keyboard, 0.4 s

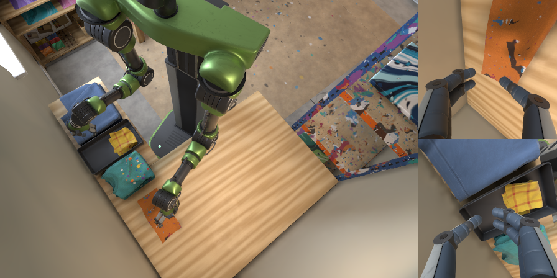R -511 1227 395, -1 100 -1, 97 1 25, 18, tips 0 -18 145, 12 17 146, -12 17 146. L -122 1303 -10, -27 81 -52, 63 55 54, 42, tips 0 30 145, 12 -29 147, -12 -29 147. Base. Camera 1399, 7 95 30, 100 -7 0

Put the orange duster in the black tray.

R> a25 w36 e6 l1 x1 L> a11 f2 w2 i1 e14 l9
